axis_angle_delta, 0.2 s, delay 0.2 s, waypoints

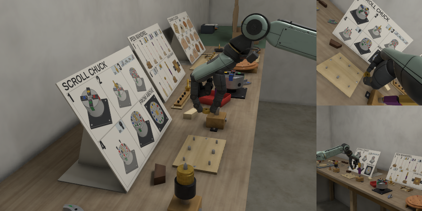R 621 -235 115, 0 0 -100, 98 -22 0, 8, tips 20 36 148, 21 73 150, 8 53 76, -13 51 68. Base. Camera 768 598 468, -1 -92 -38, -100 2 -2

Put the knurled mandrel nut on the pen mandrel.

position: 0.1 -2.1 3.5; rotation: 0.00 0.00 1.00 9.0; gripper: 0.0; thumb: 0.1 1.1 -0.4; index: 0.2 -1.1 -0.4; middle: 0.0 0.0 0.0; ring: 0.0 0.0 0.0
base: 0.0 0.0 0.0
